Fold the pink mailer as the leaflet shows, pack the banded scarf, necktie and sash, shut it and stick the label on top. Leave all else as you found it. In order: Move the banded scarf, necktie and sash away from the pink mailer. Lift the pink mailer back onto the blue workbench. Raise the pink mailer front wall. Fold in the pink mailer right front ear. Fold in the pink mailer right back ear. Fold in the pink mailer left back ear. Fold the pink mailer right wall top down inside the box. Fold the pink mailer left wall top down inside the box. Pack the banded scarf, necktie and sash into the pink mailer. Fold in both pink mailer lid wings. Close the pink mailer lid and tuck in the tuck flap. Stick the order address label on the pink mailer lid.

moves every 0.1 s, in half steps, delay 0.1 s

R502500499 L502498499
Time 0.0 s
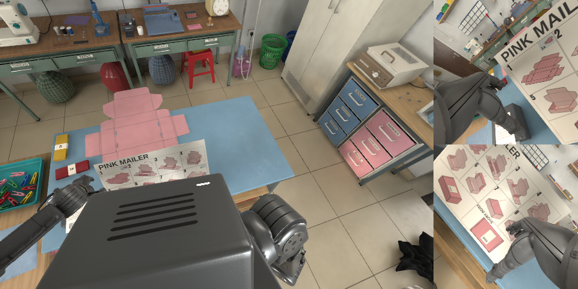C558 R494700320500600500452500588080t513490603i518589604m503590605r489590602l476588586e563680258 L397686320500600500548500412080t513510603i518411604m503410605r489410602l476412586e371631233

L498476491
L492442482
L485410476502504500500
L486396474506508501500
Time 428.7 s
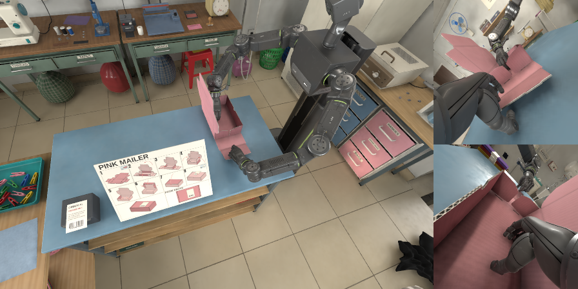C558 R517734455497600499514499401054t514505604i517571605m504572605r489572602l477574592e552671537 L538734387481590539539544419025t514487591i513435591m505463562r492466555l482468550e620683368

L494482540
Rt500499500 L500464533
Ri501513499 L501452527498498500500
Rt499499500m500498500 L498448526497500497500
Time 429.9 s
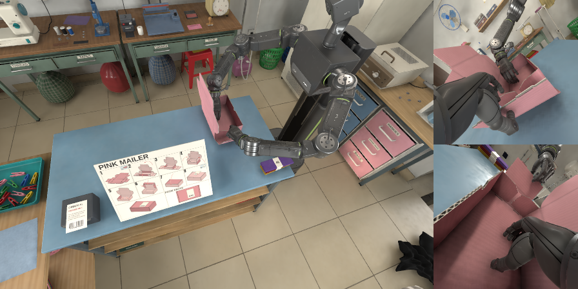C558 R517733455497600498514499401052t514507605i518572606m503571606r489572602l477574592e552671537 L535713403485594531542534416025t513487591i513435591m505463562r492466555l482468550e622673363

Rt498498499 L480470549493500496500
Ri501513498m500501500 L479474550495500497500
L479478552493500496500t501499500
L479484552493500496500e470480513
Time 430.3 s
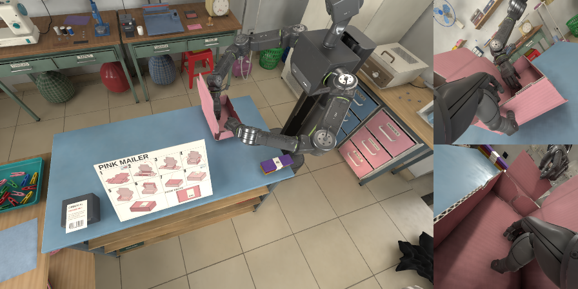C558 R517734455497600499514499401052t513507604i517572605m503571605r489572602l477574592e552671537 L533708411487595527542530414026t513487590i513435591m505463562r492466555l482468550e618669364

Rt498499500m500501500 L478488554493500496500e469482515
Rm500502500 L478496554495500497500e469484517
Rt497499500 L478500556497500497500t500499499
L478506554t500498499
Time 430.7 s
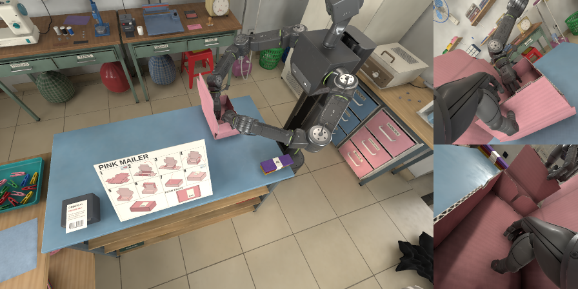C558 R517734455497600499513499401053t513507604i517573605m503571605r489572602l477574592e552672537 L530705421489597522543525413026t513488591i513435591m505463562r492466556l482468550e612666366

Ri502512499 L478514554t501498499
L479522550500500500500t501497499
Rm500502501 L480532547
L482538539
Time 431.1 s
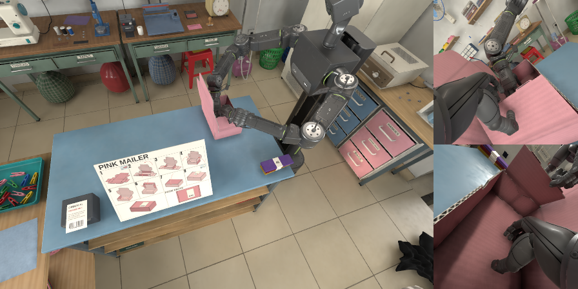C558 R517734455497600499513499401053t513507604i517573605m503572605r489572602l477574592e552671537 L526708431490597521542524413025t514486590i513435591m505463562r492466556l482468550e606667372

L485546533t501499500
Ri502511499 L489548526
L492534515
Rt496498501 L498510500t502500500
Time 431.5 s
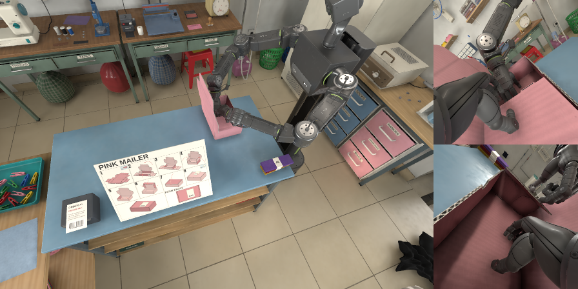C558 R517734455497600499513499401053t513507604i518573605m503572605r489572602l477574592e552671537 L525715436490597522542524413024t514485590i513435591m505463562r492466556l482468550e603671375

Ri502511500 L507478473t501501500
Ri502510500 L515450450e529472466
Ri501501500m500504502 L518434435t501502501e535462459
Rt496501500i500498500m500505502 L520434429
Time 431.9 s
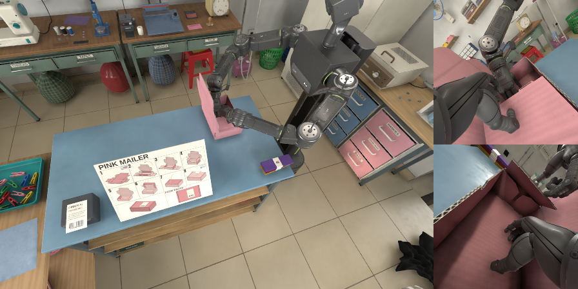C558 R517734454496600500513501401058t513505605i519582605m503570604r489572602l477574592e552671536 L526710431489597522543524413024t515486590i513435591m505463562r492466556l482468550e605669373

Ri500496501m500506502 L524448421
Ri499494501 L526464412
Ri499492501m501507502 L530478404500498498500t499500500
R500534506t496502500i499490501m501508503 L533486403502496500500t498500500
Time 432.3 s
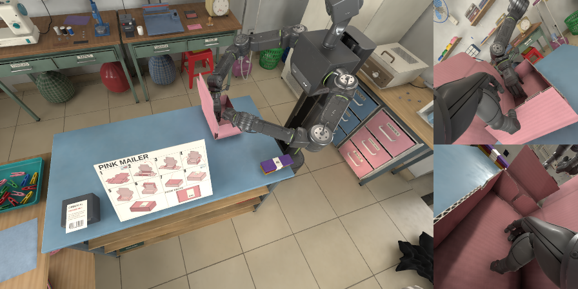C558 R517734454496600500513501401058t513505605i519582605m503569604r489572602l477574592e552671536 L531701417489597522543524413025t516487591i513435591m505463562r492466556l482468550e612664366

Rt496503500i499488501 L537496402502492500500t497500500e560494466
Ri498486501m501510503 L538502404504490501500e566494467
Rt496504500i498485501 L540508405504488501500e563496470
Rt496505499i498485500m501511502 L536508414504490501500e555498477
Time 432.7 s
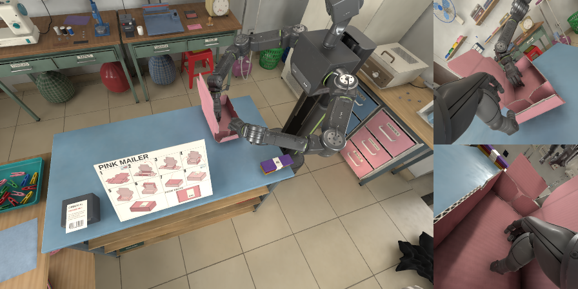C558 R517734454496600500513500401057t513504605i518579605m503569605r489572602l477574592e552671536 L537700400487596523547526416025t513487591i513435591m505463562r492466556l482468550e622663360

Ri499484500m501512502 L522504444
Rt496506499i499483499m501513502 L509502473
Rt496507500i499483500
Ri499483500m501514502
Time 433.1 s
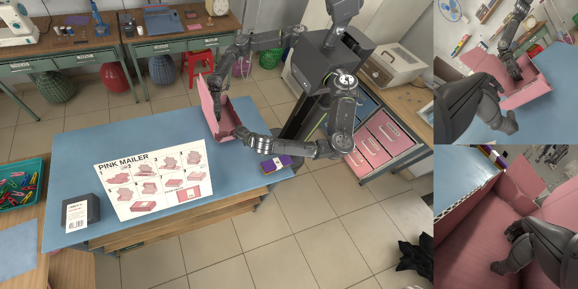C558 R517734454496600499513499401055t513504604i517575605m503569605r489572602l477574592e552672537 L541700391485596524549528418025t513487591i513435591m505463562r492466556l482468550e630663357

Rt496507500i500485500m501514502
Rt496508500i500484500m501515502
hold
Ri500483500 L494504500
Rt497508500i500483499 L492506500
Rt497509500m500515501
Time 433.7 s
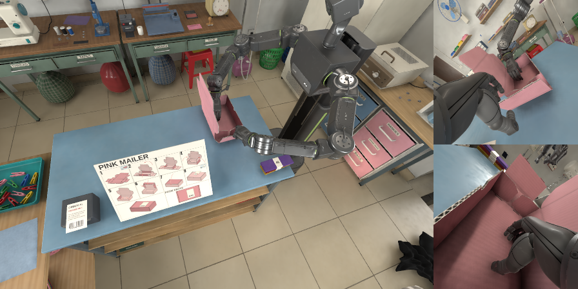C558 R517734454496600498513499401055t512505604i517574605m504571605r489572602l477574592e552672537 L541700391486596524549528417025t513487591i513435591m505463562r492466556l482468550e630663357

hold
Rt498508500i501484499
Rt498508500
Rt499508500m499510501
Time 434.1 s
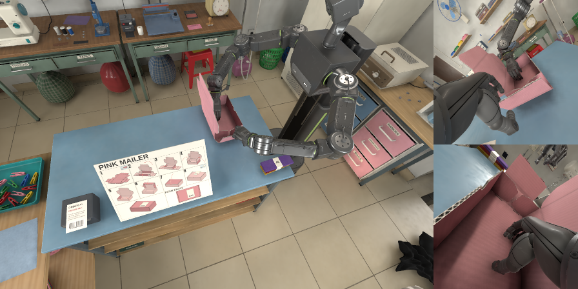C558 R517734454496600498513499401054t511506604i517571605m504575605r489572602l477574592e552672537 L541701391486596524549528417025t513487591i513435591m505463562r492466556l482468550e629663357

Ri501486499
Ri501487499m499507501 Lt500502505i500496506m500500506r500500502
Rt500508501i501489500m499505502 Lt502509511i501488512m499495522r500503512l501502506
Rm499504502 Lt502517513i502481512m498474538r498487537l500496527
Ri500491500m499503502 Lt500519508i504482506m498454535r497458544l497473540
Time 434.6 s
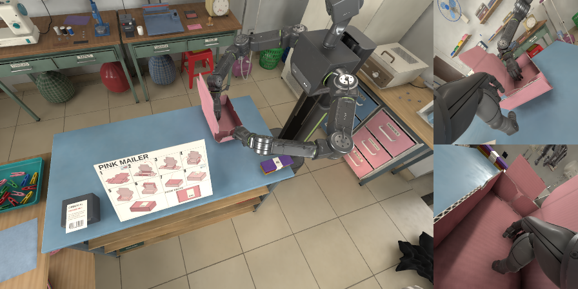C558 R517733454496600498513499401053t511507605i518568605m504578606r489572602l477574592e552672537 L541701391486596524549528417036t514493599i513425601m505462578r492469564l483469554e629663357

Ri500492500m499502501 Lt499514502m499457519r497444531l494447529
Rt501508500i500493500m498501501 Lt498507499m501471504r500462510l493449508
Ri500494500m499500501 Li501499500m501487500r501479499l497470495
Ri501495500m499498501 Lr501491498
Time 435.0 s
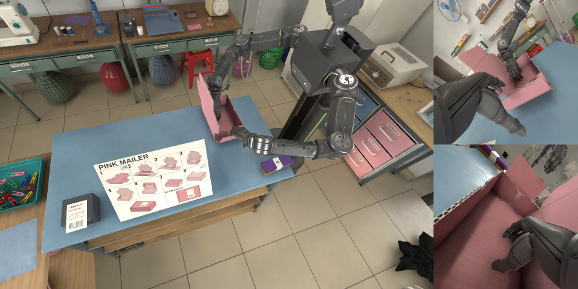C558 R517733454496600498514499401053t511507605i517568606m504577606r489572602l477574592e552672537 L541701391486596524549528417080t514509604i517411604m503416605r489419604l477423591e629663357

Rt502508500m499497501 L500502500500498500500t499496501i500504501m500506500r500502499l501505503
Ri501496500m499496501 L509500496500498502500t500490501i500509501m500511500r500511500
Rt503508499i501497499 L520498495497498503500t500488501i500512501m500511500r500512500l500509504
Ri501498500m499495500 L529496493497498505500t500489500i500509500r500505500l500503501
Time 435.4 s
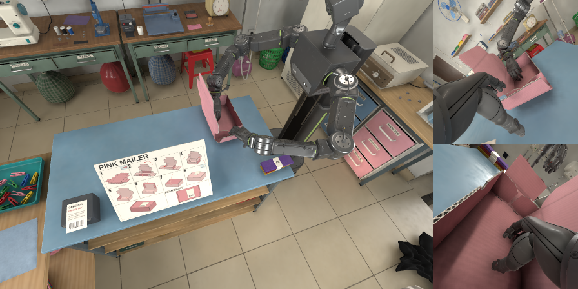C558 R517733454496600498514499401053t511506605i517568605m504577606r489572602l477574592e552672537 L542701390485596523550528418071t513503605i517418606m504420605r490420602l477420590e631663356

Ri501499500m499494500 L531496493497498505500t500496500i500502500m500505500r500504500l500503501
Ri501500501m499493501 L533496492497498505500t500497500i500503500m500504500r500504500l500503501
Rt504509500i501501501m499492501 L529502493497498505500
Ri501502501m499491501 L518520494500498506500
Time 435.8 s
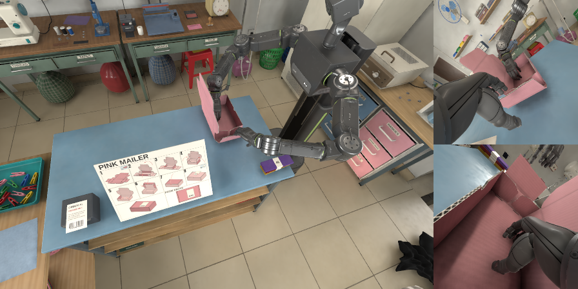C558 R517734454496600498514499401054t511506604i518568605m503577605r489572602l477574592e552672537 L547700389481596521550528418059t513496605i517424606m504425606r490425602l477424591e637662354

Rm499490500 L507540498505500505500i500498500
Ri501503501m499489500 L500554498509502504500t500490500i500503500m500503500
Rt504508500i501504501m499488500 L496558501511502505500t500499500i500501500m500501500
Ri501504501m500491500 L493556511513502507500t500493500i500504500m500502500
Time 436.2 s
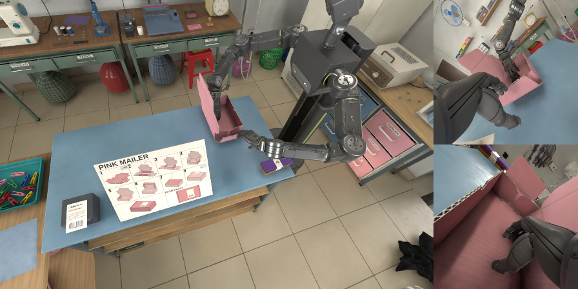C558 R517734454496600498514499401050t512507604i518568605m502572605r489572602l477574592e552672537 L549706388478595524549532419051t513491605i517427606m504428606r490427602l477425592e641665354

Ri501505500 L489554518512504509500t500504500i501500500m500499500
L487550526514506510500
Rt504506501i500506501m501498500 L484544531515508508500e478532513
Ri500506501 L481530536516512508500e471530516
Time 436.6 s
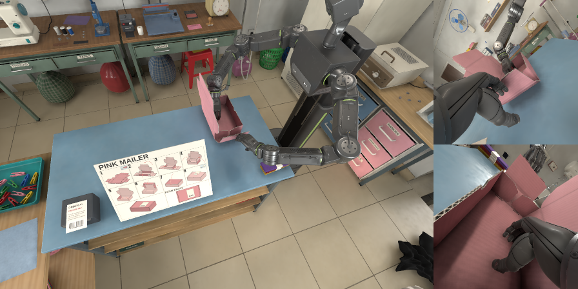C558 R517734455496600499514499401048t512508604i518569605m502568605r489572602l477574592e552672537 L548714391474592531545540420051t513492605i518428606m504428606r490427602l477425592e640670355

Rm501499500 L477516542515516508500e465524516
Rt504505500i500507500m501501500 L477502544511518507500
Rt504504500m500504500 L477494544507518504500
Rt504503500i500507500m500505500 L475492543504516501500
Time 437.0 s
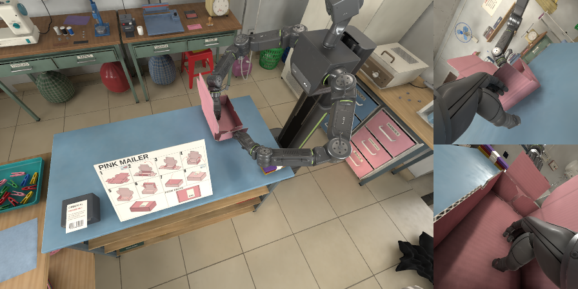C558 R517733455497600499514499401046t512509605i518570605m503567605r489572602l477574592e552671537 L545717398473587541537549421053t513494605i518428606m504428606r490427602l477425592e634675358

Rt504502500m500505500 L474492545502514500500
Rm500505500 L472494545500510500500
Rt505501500i500507500 L472496545
Ri500508500 L470500544500506498500
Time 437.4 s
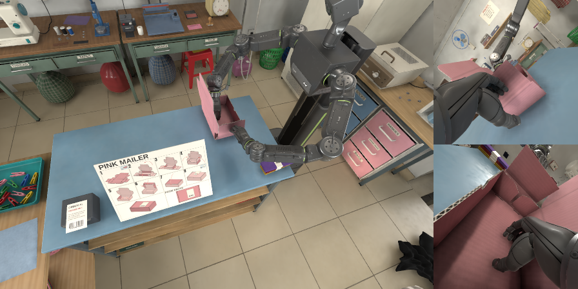C558 R517734455497600499514499401049t512509604i518571605m503571605r489572602l477574592e552671537 L542715406476586545529550419053t513494605i518428606m504427606r490427602l477425592e628676361

Rt505500501 L468504544501506496500
L469508542501506494500i499499500
Rt505499501i499509501 L467512539502504492500i499498499
Rm500501501 L467516539502504492500e456504528
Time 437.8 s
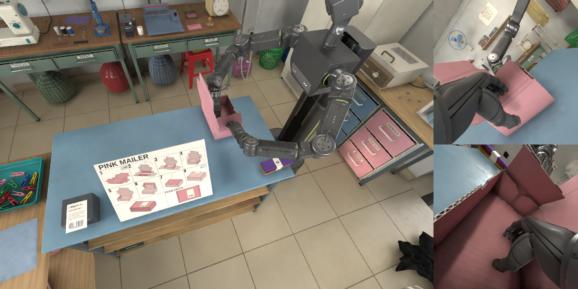C558 R517734455497600499514500401050t512509604i518570605m503573605r489572602l477574592e552671536 L537716413479586546527550418053t513494605i518428606m504427606r490427602l477425592e621678365

Rt505498501 L469520542498504491500
Rt505498500i500511500m500499500 L475522541484506488500
L483524535472508487500i500501500m499498500
Rt506497500i500512500m500498500 L488516522475506492500m499498500
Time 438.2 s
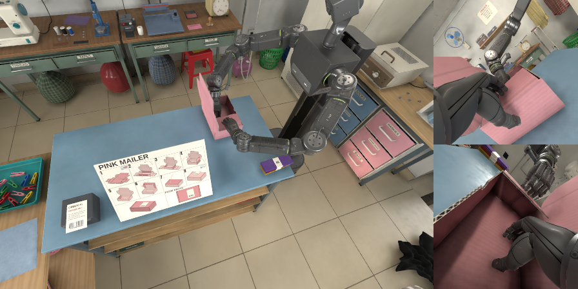C558 R517733455497600499514499401050t512509605i517570606m503574606r489572602l477574592e552671536 L533718420485588545527548416054t513494605i517426605m504428605r490427602l477425592e614678370

Ri500512499m500499500
Rt506496500
Rt505495500i499512499 L499504498
Lm500500501
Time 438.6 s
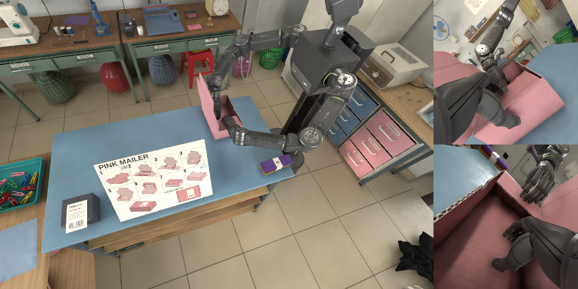C558 R517733455497600498514499401049t513509605i518571606m503572605r489572602l477574592e552672537 L532720423489593536526538411054t513494605i517427605m503426605r490427602l477425592e610676371

Rt505495500i499513499 L498508500499500498500t500498500i500505501m500504501r500504500l500504500
Rt505494500 L497518503491502496500t500497499i500506500m500505500r500505500l500505500
L497528503485502492500t500497500r500505500l500505500
Rt505493500i500514499 L498532501482504491500t500496500i500499500m501499500r500505500l500505500
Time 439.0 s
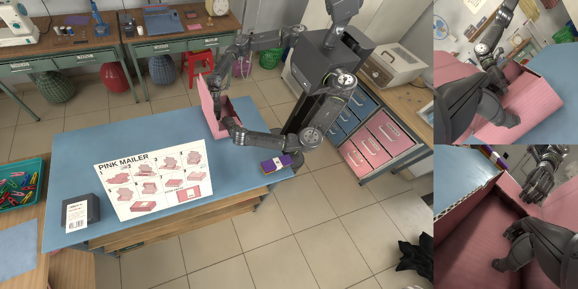C558 R517734455497600498514499401050t513509604i518570605m503572605r489572602l477574592e552672537 L532721423491594534526535410049t513492604i517431605m503429605r490431602l477430592e609675372

L498530500484504492500t500495500r500505500l500505500
Rt505493500 L499528498485504494500r500505500l500505500
Rt505493500i500515498 L499524496487502495500t500494500i500507500m500504500r500501500l500501500
Rt505492500 L500522494489502495500i500506500r500501500l500499500
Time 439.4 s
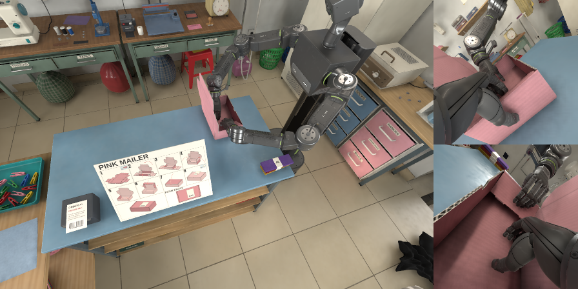C558 R517734455497600498514499401050t513508604i518570605m503572605r489572602l477574592e552672537 L532725423495596526526526407048t513489605i517429605m504427606r490435602l477435592e607675373

L500518494493502494500t500495499i500506499m500505499l500499500
L500516494495502495500t500494499i500506499m500504499r500502500l500502500
Ri500494501 L500512494495502495500t500495499i500506499m500504499r500501500l500503500
Rt504496501i500489502m499504502 L499510496493502496500t500496500i500506500m500503500l500503500
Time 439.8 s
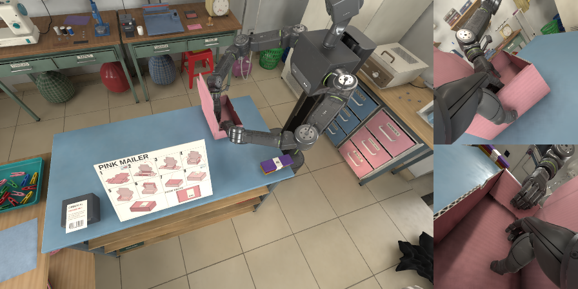C558 R517734454496600501514501401060t514505604i518585604m504569603r489572602l477574592e552671536 L532728421498598521525521406037t513483604i517434605m504433605r490435602l477435592e606675374

R501534511i500486502 L501508496495502497500t500496499i500506500m500503500r500501500l500503500
Rt503497501i500484502m499506503 L501506496497502497500t500495499i500507500m500503500
Ri500483502 L500506494499502498500t500494499i500507499m500504500r500502500l500503500
Rt503498501i500482501m499507503 L500506494497504497500t500494499i500508499
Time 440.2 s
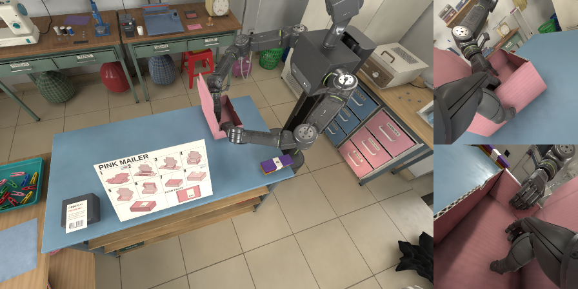C558 R517734454496600501514501401058t513504605i518582604m504569604r489572602l477574592e552671535 L533729420500598519524518405028t513477603i517438605m504437605r490436602l476439592e605674375

Rt503499500i500481500m499508502 L499504496497504497500t500493499i500508499m500504500r500502500l500503500e493490502
Ri500481500m499509502 L500504494497502497500t500493499i500509499m500504500r500502500
Ri500482500m499510502 L500504494t501493498i500511498m500505499l501503500
Rt503499500i500482499 L500506492497500497500t501491498i500513498m500506499r500502500
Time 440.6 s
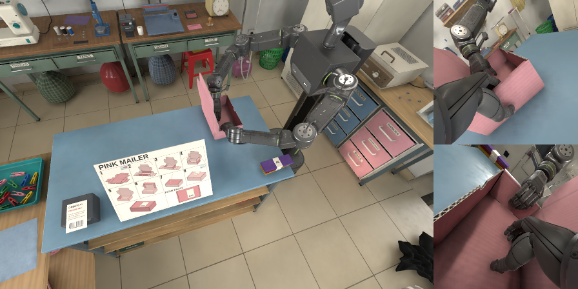C558 R517734454496600500514500401055t513505605i517576605m504569605r489572602l477574592e552671536 L533730419501598517523516404021t513473603i518439605m504439605r490439602l476442592e604673375

Rm499510502 L500508490494500499500t501491497i500514497m500507498r500502499
Ri500482499m499511502 L500508490t501490497r500503499
Rt503499500 L501510488t501490496i499516496m500508498l500502500
Ri501492500 Lt501489496i499517496r500502500
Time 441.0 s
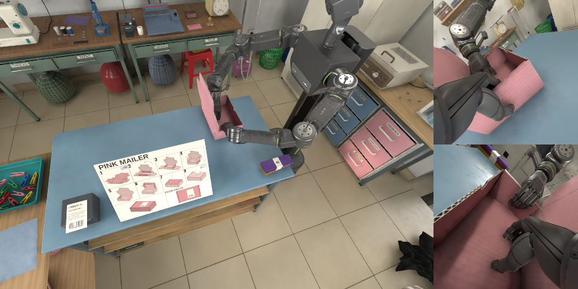C558 R517734454496600499514500401049t513507605i517566605m504571605r489572602l477574592e552671536 L533730419502599515523515404020t514471603i518439606m504439605r490440602l477443592e604673375

Rt502497500i501494500m499510501 Lt501488495
Ri501495500 Lt501487495i500518495m500509497
Ri501496500 Li500519495r500503499l500503499
Ri500498500 Lt501486494m500510497
Ri500499501 Lt501485494i499520494
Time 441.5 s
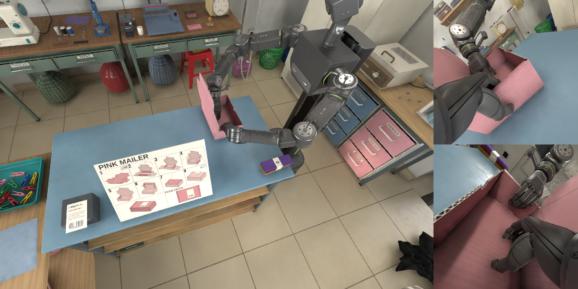C558 R517734455496600499514499401049t513508604i518566605m503574605r489572602l477574592e552671536 L533730419502599515523515404019t514470602i518439606m503439605r490440602l476443592e604673375

Ri500500501 L501506488t501484493i499521494
Rt502496500i501501501m499506501 L501504488t501483493m501511497
Rt501495500i501502501 L501500488t502482492i499522494
Ri501503501 L501498488t502481491i499522493r500503500
Ri501505501m499505501 L501496488t502480491i500523493m500512496
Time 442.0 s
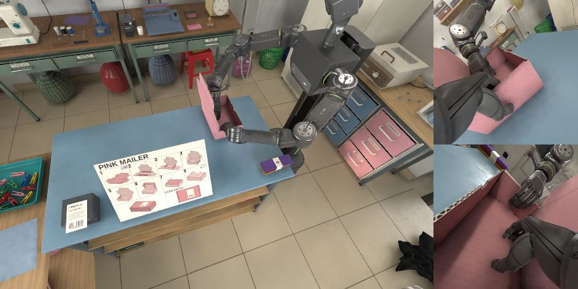C558 R517734455497600498514499401050t513508604i518566605m503574605r489572602l477574592e552671536 L533730419502599515523514404018t513470602i517439606m504439605r490440602l476443592e604673375

Ri501506501m499504501 L501494488t502479490i500524492r500504499
Ri500507501 Lr500505499
R503536505t500494500i500508501m500502501 Lt502478489i500524492m501512496
Ri500509500 Lt503476487i500525491m501514495l501503500
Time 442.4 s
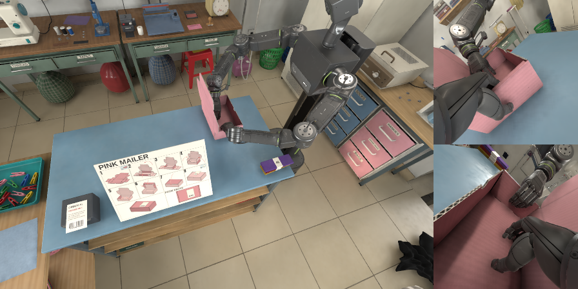C558 R517734455497600498514499401050t514508604i518566605m503575605r489572602l477574592e552671536 L533729418502599515523514404013t513467602i516442605m503442605r489443602l476445591e604672375

Ri500511500m500501501 Lt503476487i500525491r501504499
Ri500512500 Lt503477487m500509497
R503534505i500514501 Lt504476486i502522491m500508498r500503500l500501500
Rt500494500i501515500m500500501 Lm500509497r500502500l500501500
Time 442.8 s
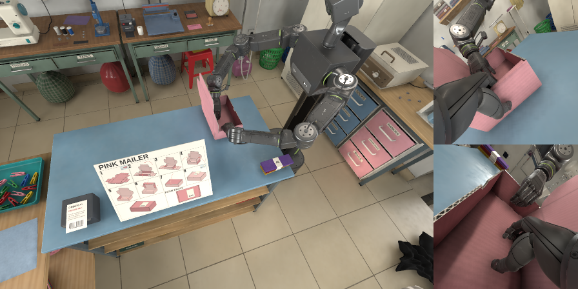C558 R517734455496600499514499401050t513507604i518566605m503575605r489572602l477574592e552671537 L534729418502599514523514404003t512464601i514448604m504448604r490447601l477447591e605672374

Ri501516500 Lt504475485i501523490m500510497r500502500
Rt499496500i501517499m501499501 Lt504474484i499524489m500510496r500503500l500501500
Ri501518499m501498501 L499498498t503476486i498520492m500509497r500502500
Rt499497500m501497501 L499504498t502482491i499516494m500506497
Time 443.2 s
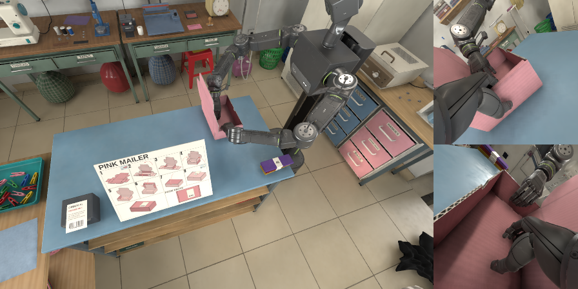C558 R517734455497600498514499401053t513506604i518567605m503575605r489572602l477574592e552671537 L533729418502599514523514404003t514464602i517449605m504449604r490449601l477448591e605672374

Ri500516499 L497510497t501487494i500513495m500505498
Ri500504500m501497502 L499516498t501491496i499511496m500504498r500501500
Rt499500501i499491501 L499520498t500493498i499510497m500503499
R502534507i499488501 L499524498t500495499i499509498r499500500
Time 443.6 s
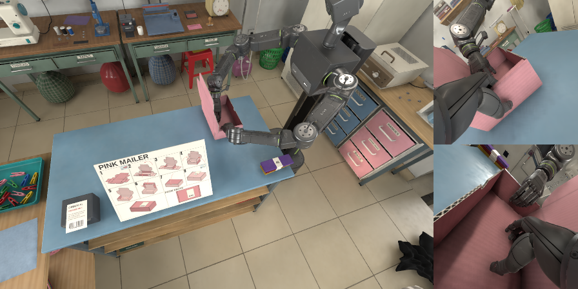C558 R517734454496600499514500401063t513503604i518584605m503573604r489572602l477574592e552671536 L533730418502599515523514404004t514464601i518448605m503448604r490448602l477448591e605672375

R500536506t499501501i500490501m501497503 L499528498t500496500i500508498
Rt499502500i500491500 L499526498t500497499m500503500
Rt499504500i500490500 L499522498t500497499
Ri500490500m502499502 L499522498t500497499i499507498r501500500
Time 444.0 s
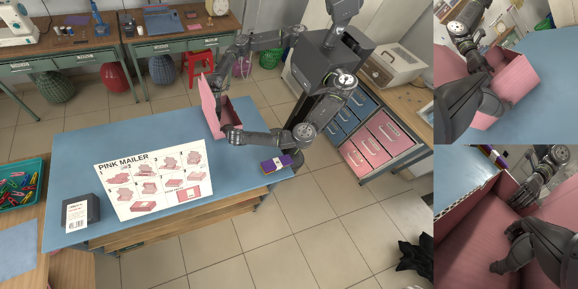C558 R517734454496600499513499401059t513502605i518577605m503572605r489572602l477574592e552671536 L533732418502599515523514404005t514465603i518448606m503448605r489448602l477448591e604674376

Rt498506500i500491500 L499524498t500498499m500502499
Ri500492500 L499526498500500498500
Rt498507500i500491500 L499528498
L499530498i500506498
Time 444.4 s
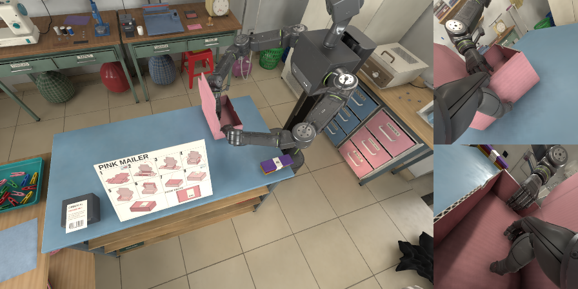C558 R517734454496600499513499401057t513503604i518574605m503573605r489572602l477574592e552672536 L533734418501599515523514404005t514467603i517448606m503449605r490448602l477448591e604675376

Rt498508500 L499530498
Ri500491500m502497502 L499532496
Rt498509500 L499532496
Ri500491501 L499532496499500496500
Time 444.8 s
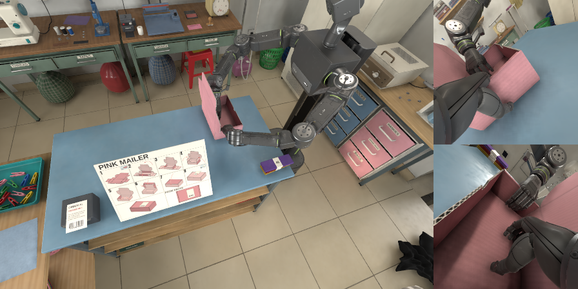C558 R517734454496600498513499401056t513504604i518572605m503573605r489572602l477574592e552672536 L533734418500599515522515404005t514467603i518449605m503449605r490448602l477448591e604675376

Rt499510500i500492501
R500538506m503496502
Rt499510500
Ri500493500m503495501
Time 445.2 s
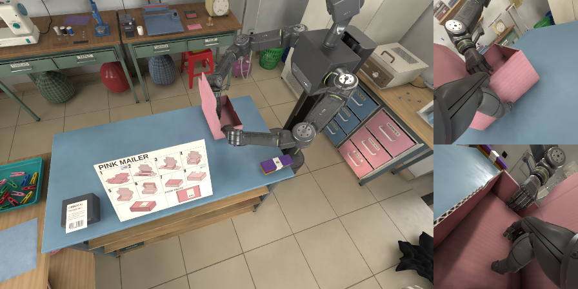C558 R517734454496600498513498401054t512505604i517572606m503573606r489572602l477574592e552672536 L533734418500599515522514404005t514467603i518449605m503449605r490448602l477448591e604675376

R499530506t500508500i500494500m501494500r500496500l500497500 L501530496t500498500i500504499m500501500
R499504506t501506501i501495500m500494500l500496500 L500522498498500493500t500499500i500501500m500501500
R497476505t501505500i501496500 L500512500t500501500i500499500m500499500r500499500l500499500
R501444504l500499500 L500502500496500493500t500501500i500498500m500498500r500498500l500498500
R508414502t501511499i500496500m500498499 L500490502493498494500t500502500i500498500m500497500r500497500l500497500
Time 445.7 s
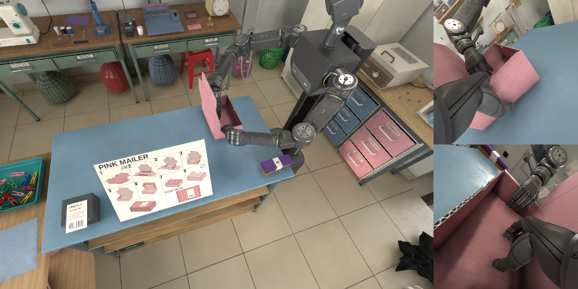C558 R517733455497600500513500401046t512510605i518569606m504569606r490569602l477570592e552671537 L533734418501599514522513403007t514468603i518448606m503449605r490448602l477448591e604675376

R514404503t501500500i500499500e492444523 L501468504491498494500t500503500i500498500m500497500r500497500l500497500
R515402506e493446519 L502438507491500494500t499508500i500494499m500493500r500493500l501494500
R517402506t500495500i500501500e494446515 L505404505493500496500t499515501i500488499m500488500r500489500l500487500
R516410516499504498500e500454527 L513388497495500497500t499520501i500484500m500484500r500488501l500483500
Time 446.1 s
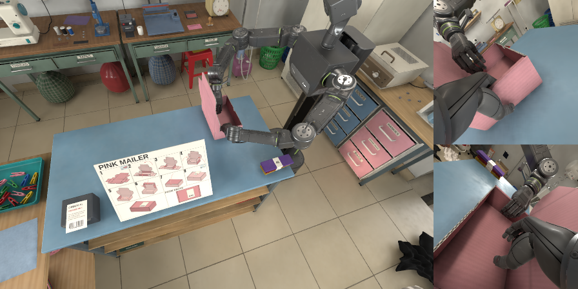C558 R518716456496600501514501401042t513513604i518567606m504567605r490569602l477570592e551660542 L532728418504600509523508403018t514473603i518443605m503442605r490442602l477443592e604669374

R516434541492516490500 L533394477496498499500t499522501i500483500m500482500r500485501l500482499
R516458568488528483500 L558414459497494497500t500519500i500485500m500484500r500484500l500486498
R516474584483536479500 L581444440496492499500i500490500m500490500e584464436
R517480589481538477500 L596468429498492500500r500493499l500496498e598472436
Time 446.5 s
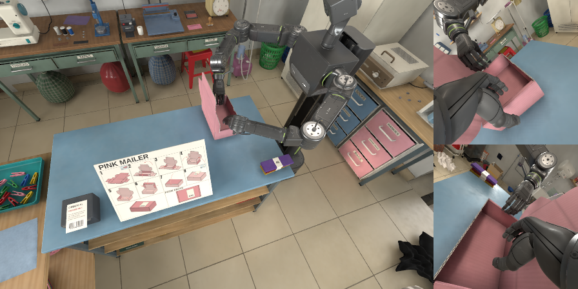C558 R521705461501600497506497400043t513511604i518567606m504567605r489569602l477570592e552656550 L537712415504600506524505403059t513496604i518424605m503424605r490425603l476422591e609662368

R514482584481538477500 L604484423498492500500t500503500
R508486576481540477500 L606490421498492500500
R500488568481540477500 L606490421498490500500
R493492560481540477500 L605490419498490500500
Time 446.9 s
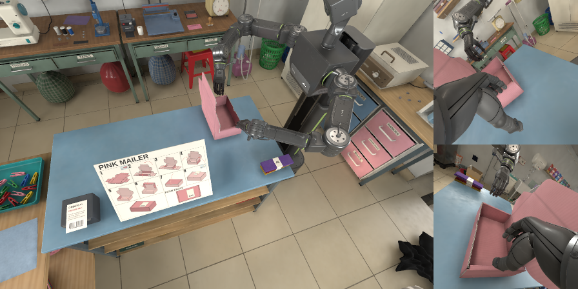C558 R523702475511598485482487403043t513511604i518567606m504567605r490569602l477570592e560657568 L553707402503600504530503405070t513502604i518419605m503419605r490419602l477421590e627658357

R487496552483538477500 L605490419498490500500
R483496545483538477500 L604490421496492499500
R480498540483538477500 L606490421496492499500
R480498538481540477500e529500534 L606494421496492499500
